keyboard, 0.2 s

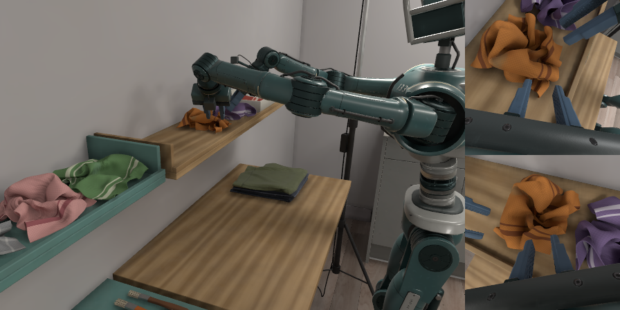R -8 287 1304, -62 78 -13, -19 1 98, 26. L -51 289 1192, 9 78 62, 99 0 -14, 34. Base. Camera 1509, 0 33 94, 100 -1 0

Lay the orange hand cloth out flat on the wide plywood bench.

R> a6 f13 s3 q1 L> f13 w3 e1
